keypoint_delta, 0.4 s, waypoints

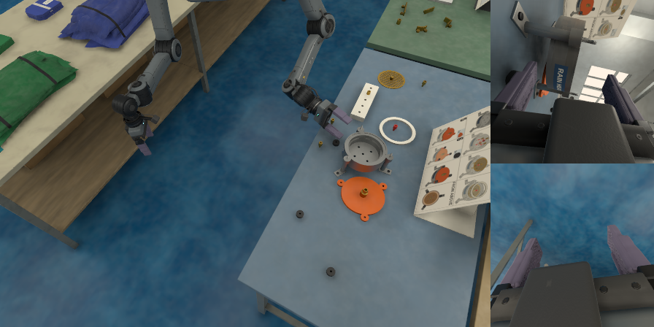R -454 1011 766, 11 99 -8, -11 9 99, 94. L 333 954 766, 68 13 -72, 9 -99 -9, 94. Base. Camera 1041, -4 84 54, 100 5 0

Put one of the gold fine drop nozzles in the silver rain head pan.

R501500500 L596463557516591507499538556 B500500500
